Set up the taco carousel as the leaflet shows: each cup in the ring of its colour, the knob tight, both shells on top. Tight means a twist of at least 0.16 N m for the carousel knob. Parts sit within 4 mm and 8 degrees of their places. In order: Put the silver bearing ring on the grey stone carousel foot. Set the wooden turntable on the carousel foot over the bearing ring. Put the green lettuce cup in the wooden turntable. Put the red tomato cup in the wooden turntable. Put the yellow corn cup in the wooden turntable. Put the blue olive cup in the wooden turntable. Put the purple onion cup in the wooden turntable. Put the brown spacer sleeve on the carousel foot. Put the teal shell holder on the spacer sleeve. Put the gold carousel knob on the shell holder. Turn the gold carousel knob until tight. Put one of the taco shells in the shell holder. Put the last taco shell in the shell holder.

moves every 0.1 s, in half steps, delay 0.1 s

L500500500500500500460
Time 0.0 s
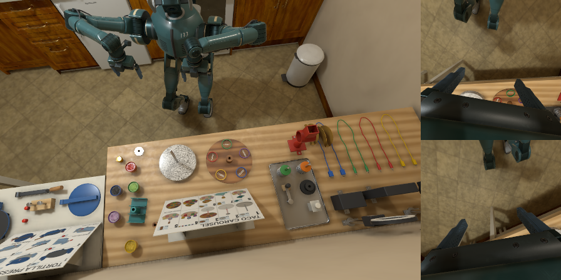C569 R391725425500600500599500484110e335683473 L479718410500600499599500484110e547677440

R496498502500508500500 L493504493503492500500
R489494501503520500500 L482512484504482498500
R480488501506534500500 L466522472510468498500
R473484500504546498500 L453530460511454499500
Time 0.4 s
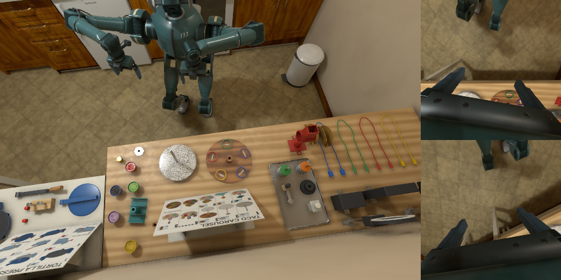C569 R390724425500600501597500474110e334682473 L476720407500600501600500494110e544676439

R469482501506554497500 L445534453514448502500
R469480501506558497500e494494522 L443534453514446502500e440502467
R469480501506558497500e494492524 L443534453513444504500e442506469
R469480501504556496500e493496523 L441534452513444506500e446514470
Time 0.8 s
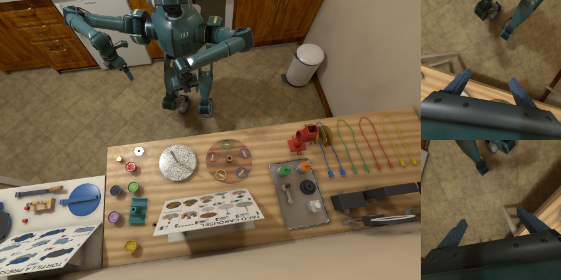C569 R383720425504600504579500438110e333682477 L465727398497599512595499532080e532677431

R470480500505556494500e491500522 L440534450512444508500
R470480500504558496500e491500522 L440534450510446509500
R470480500503558494500e490502523 L440534450509446511500
R470480500503556494500e490502523 L439534448510444512500
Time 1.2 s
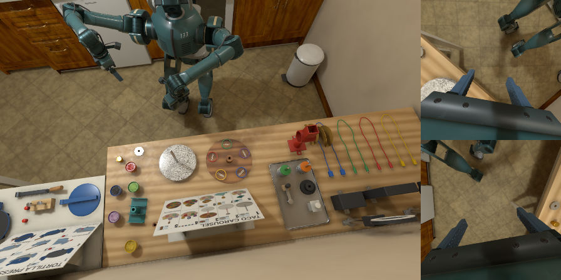C569 R377716426510599505546500411110e331682482 L452734387484597518574500567070e520680424

R469482499503556494500e490502523 L438534446509444514500
R470480500501556493500 L439534448506446514500
R470480500500558494500 L441534446503444514500
R470480497500558494500 L439532445502444515500
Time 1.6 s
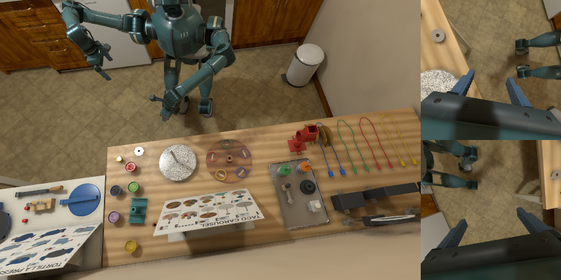C569 R370711425517599501505500400110e329682487 L438741376468594515541499591070e511687419

R469480496498556493500 L439532442501446517500
R467480497498556493500e493502526 L439532442501444517500
R467480497497558494500e496498526 L439532442499444516500
R469480496497558494500e491508519 L442532442496444516500
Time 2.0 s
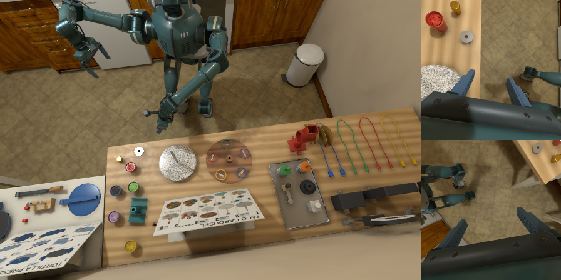C569 R364707425520598492463500407110e327683492 L425748364455589501501499600070e504693416

R469480496497558494500e489516515 L441532441495444517500
R467482497496556496500 L442530439494446516500
R466480496494556497500e492512515 L445530439491446516500
R464480497493556496500e491512510 L446528440489444515500e443530503
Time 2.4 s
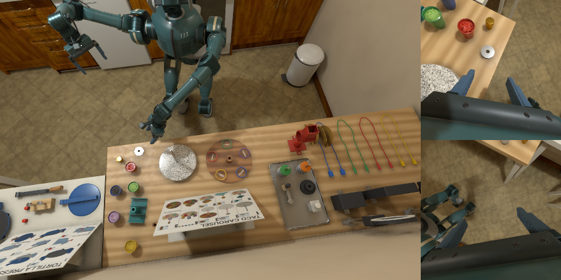C569 R357703424518597481428500431110e325686496 L413755351449583479461499592070e494697415

R464480497493558496500 L448530442489446512500e438542503
R464480497494558497500 L448528444489450512500e430550509
R467480497494556497500e499502507 L460522455489460509500e435544512
R467482497494552497500e497508500 L473514470492472506500e454534512
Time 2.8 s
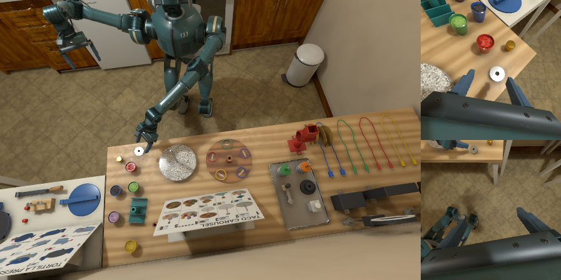C569 R349699423510595471405500467110e323687499 L402762339454577455429499571070e481706416

R473484497496542499500 L486506482494484503500
R482490499497528500500
R492494500499514501500
hold
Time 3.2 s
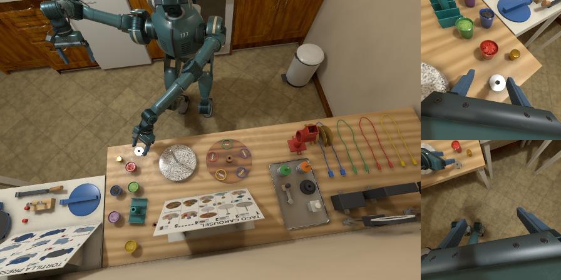C569 R344696423502594466400500494110e323688499 L400763336458575448422500563070e474711418

hold
L497500500
L483506506
L469514513
L468524514e476532508
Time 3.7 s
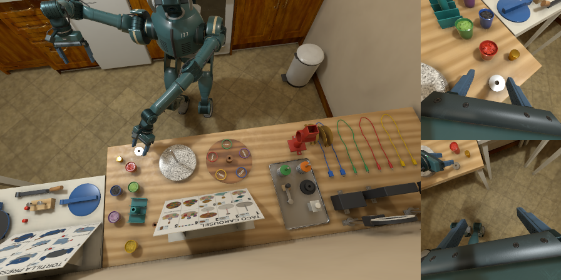C569 R344696423502594466400500495110e323687499 L398764336458575448423500563070e473712419

L474532511e480540507
L485538505e487540505
L494540503
L499540501
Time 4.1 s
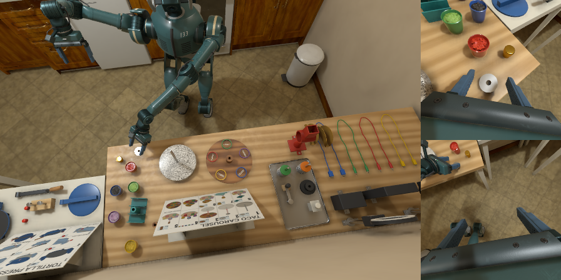C569 R344695423502594466400500495110e323687499 L393770338458575448423500563070e468719420

L500532500499500501471
L500520500
hold
hold
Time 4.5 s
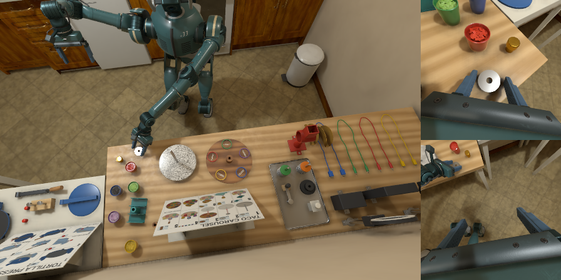C569 R344696423502594466400500495110e323687500 L393777338458574448422500563055e468724420

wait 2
L500500500500500500493
L500488500500500500504
L500464500
L511446502500498500500
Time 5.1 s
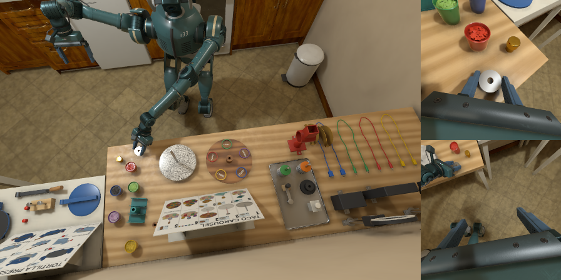C569 R344696423502594466400500495110e323687500 L393776339458574448423500563047e468723420

L530440514500496500500
L548440522500494500500
L564440528503492500500
L575440536503492500500
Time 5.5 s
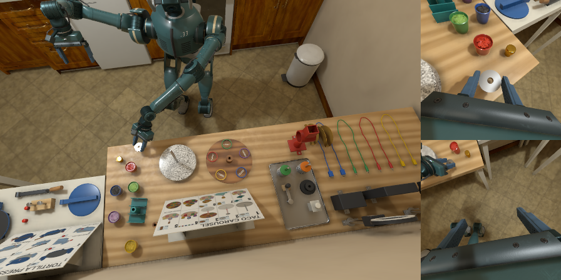C569 R344696423502594466400500495110e323687499 L398764341459574446421500561047e478708417

L582438534501490499500
L582434529501490499500e584430512
L583432516501490499500
L584432503501490501500
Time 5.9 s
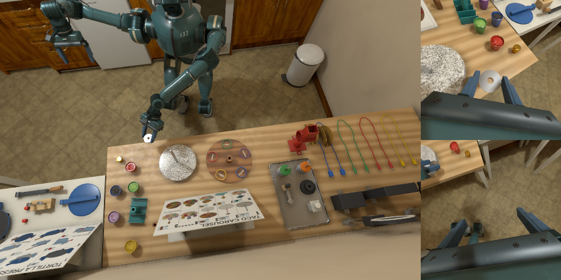C569 R344696423502594466400500495110e323687499 L415750348463574444417500556047e496689418

L582432488500488500500
L580432475500488500500
L578432462501490499500
L576434453501490499500
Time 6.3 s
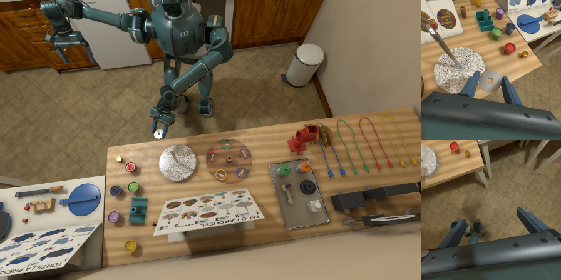C569 R344696423502594466400500495110e323687499 L432736346467574441413500549047e510681421

L570438450500490500500
L563444455499492501500
L548458465500494500500
L531472477499496499500
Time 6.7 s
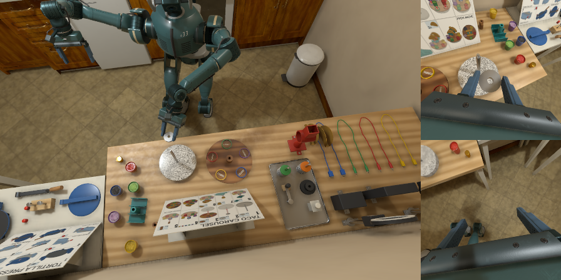C569 R344696423502594466400500495110e323687499 L447723337471574440410500543047e517681422

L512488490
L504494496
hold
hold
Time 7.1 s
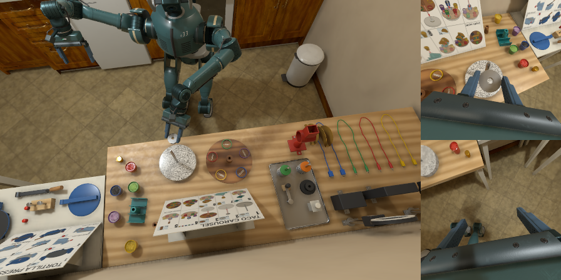C569 R344696423502594466400500495110e323687499 L452719334473574439409500541047e518682422

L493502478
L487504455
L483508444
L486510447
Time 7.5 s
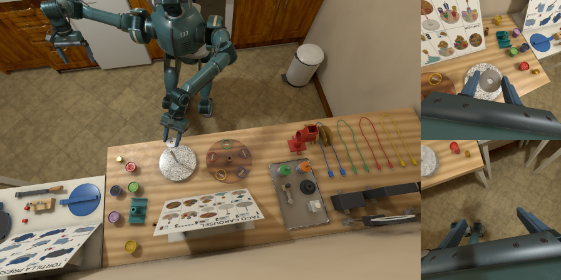C569 R344696423502594466400500495110e323687500 L450720327472575439409500541047e513685420

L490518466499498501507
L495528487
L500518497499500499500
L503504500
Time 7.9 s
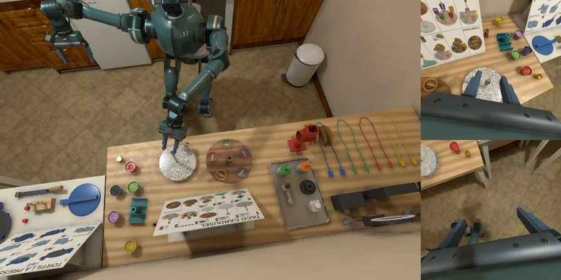C569 R344696423502594466400500495110e323687499 L448724321473574439409500541041e505691417

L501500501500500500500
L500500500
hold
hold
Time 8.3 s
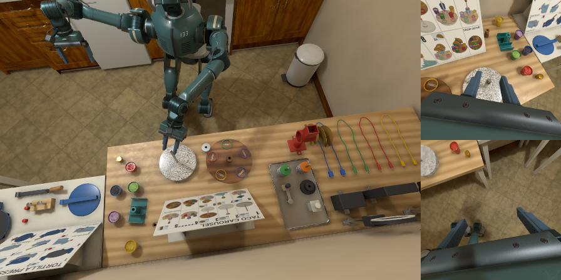C569 R344696423502594466400500495110e323687499 L448724321473574439409500541041e506691416

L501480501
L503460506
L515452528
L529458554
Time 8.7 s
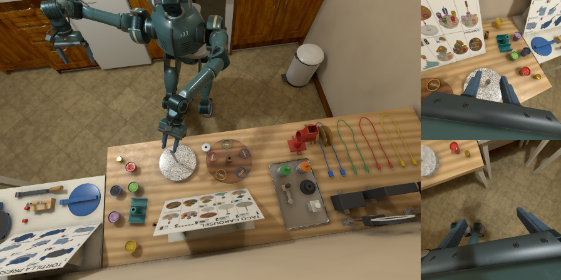C569 R344696423502594466400500495110e323687499 L449719323473574439409500541041e505690417

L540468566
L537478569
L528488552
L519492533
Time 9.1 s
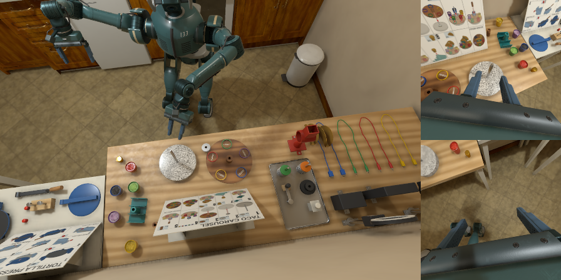C569 R344696423502594466400500495110e323687499 L456712336473574438409500541041e521680424

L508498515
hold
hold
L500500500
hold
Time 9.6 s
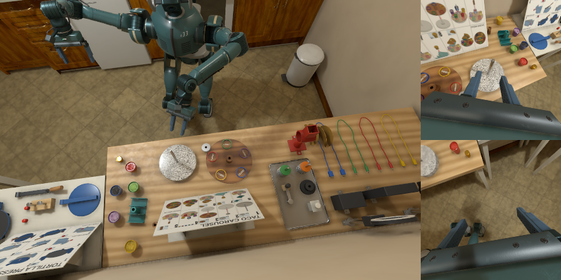C569 R344696423502594466400500495110e323687499 L458712339473574439409500541041e525678426

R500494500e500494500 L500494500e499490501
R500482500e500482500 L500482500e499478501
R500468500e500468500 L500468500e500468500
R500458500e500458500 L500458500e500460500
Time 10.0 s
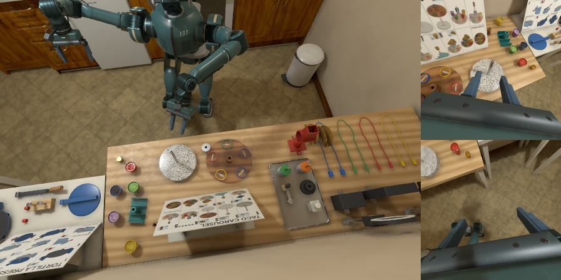C569 R344693423502594466400500495110e323685499 L458709339473574439409500541041e525676426

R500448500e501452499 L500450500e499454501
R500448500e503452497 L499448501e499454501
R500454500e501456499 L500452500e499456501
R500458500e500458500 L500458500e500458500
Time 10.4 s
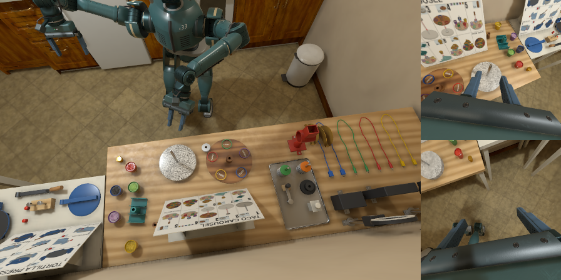C569 R344682423502594466400500495110e323675499 L458698339473574439409500541041e525667427

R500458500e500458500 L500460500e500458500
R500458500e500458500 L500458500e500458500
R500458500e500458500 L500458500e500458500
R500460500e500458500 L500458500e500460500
